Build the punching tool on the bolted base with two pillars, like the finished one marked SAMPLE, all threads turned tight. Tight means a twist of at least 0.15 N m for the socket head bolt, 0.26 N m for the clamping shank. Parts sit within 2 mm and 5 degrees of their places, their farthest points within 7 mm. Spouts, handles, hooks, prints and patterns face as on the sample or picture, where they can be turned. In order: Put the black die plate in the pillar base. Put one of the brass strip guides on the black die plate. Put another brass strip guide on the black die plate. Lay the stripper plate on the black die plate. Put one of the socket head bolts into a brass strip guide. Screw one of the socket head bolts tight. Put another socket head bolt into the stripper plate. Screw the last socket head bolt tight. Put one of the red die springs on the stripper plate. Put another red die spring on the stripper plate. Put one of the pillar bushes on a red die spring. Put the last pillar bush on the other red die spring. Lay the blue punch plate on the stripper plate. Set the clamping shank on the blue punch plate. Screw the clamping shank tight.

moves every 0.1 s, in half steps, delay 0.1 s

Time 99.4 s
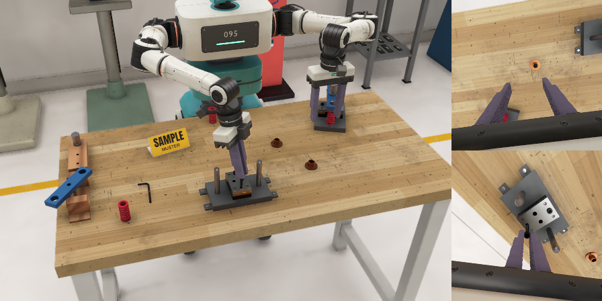C536 R510715516517598490551500586012e441646571 L575696562500600500403500475068e612649624

R500508500
R500512500
R500516500
R500518500
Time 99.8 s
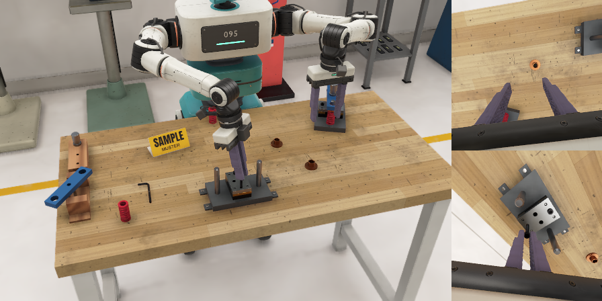C536 R510717516517598490551500586012e441647571 L575696562500600500403500475068e612649624

R500522500
R500526500
R500526500
R500524500
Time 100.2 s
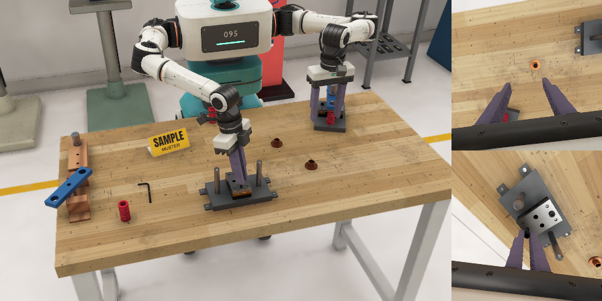C536 R510722516517598490551500586012e441649571 L575696562500600500403500475068e612649624

R500516500
R500510500
R500506500
hold
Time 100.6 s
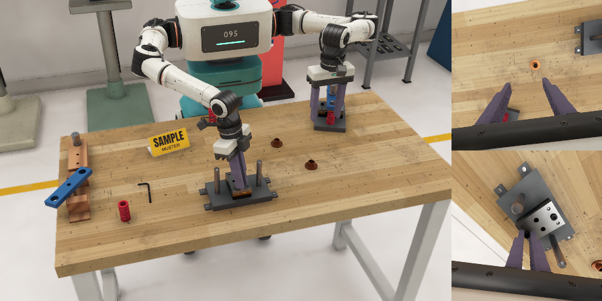C536 R510725516517598490551500586012e441651571 L575696562500600500403500475068e612649624

hold
R499500498500500500510
R499500498500500500509
hold
R499500498501500502500
R497498499504500509500
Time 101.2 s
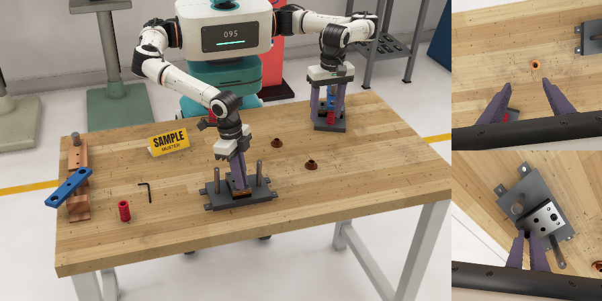C536 R510726516517598490551500586012e441651571 L575696562500600500403500475068e612649624

R497498502509500518500
R499500503513500523500
R499502503513494523500
R499502503507460514500
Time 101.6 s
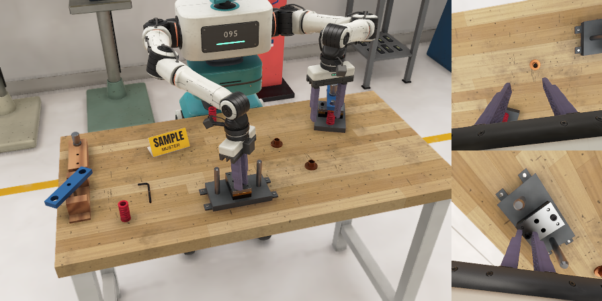C536 R509725516506600496551500586021e452652572 L575696562500600500403500475068e612649624

R498500501502422506500
R497500499498406501500
R500500500499404498500
R500500500500402500500
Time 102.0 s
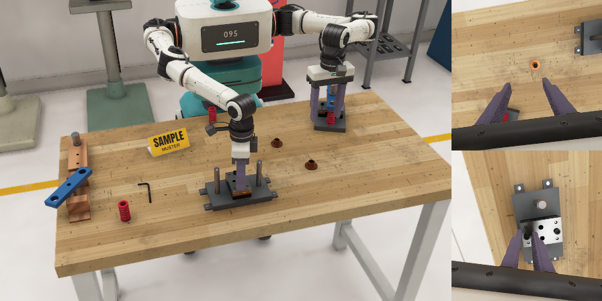C536 R509726517500600500497500600021e459655573 L575696562500600500403500475068e612649624

R500500500500402500500
R500500500500402500500
R500500500500402500500
R500500500500404500500
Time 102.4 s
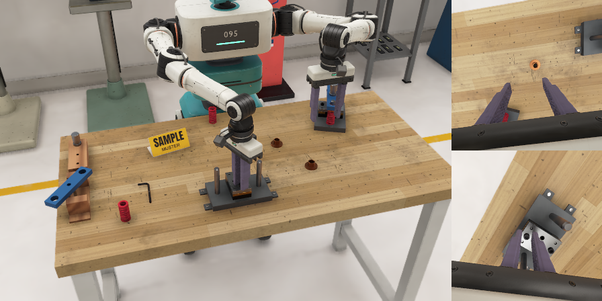C536 R509726517500600500430500572021e459655573 L575696562500600500403500475068e612649624

R500500500500404500500
R500500500500402500500
R500500500500402500500
R500500500500402500500
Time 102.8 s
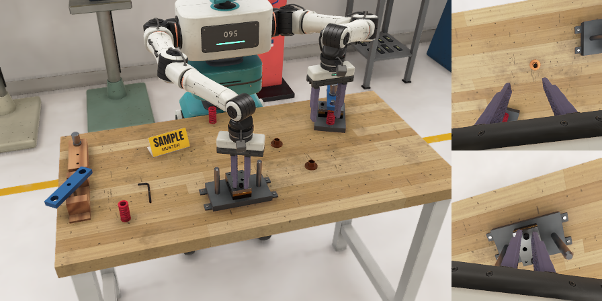C536 R509726517500600500400500507021e459656573 L575696562500600500403500475068e612649624

R500500500498410501500
R500500500498444501500
R500500500500480500500
hold
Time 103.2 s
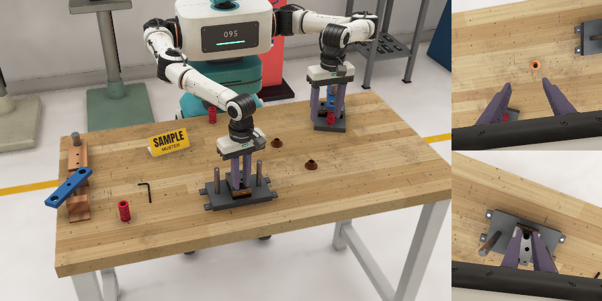C536 R509726517500600500410500456021e459656573 L575696562500600500403500475068e612649624

R500500500500500500479
hold
hold
R500500500
hold
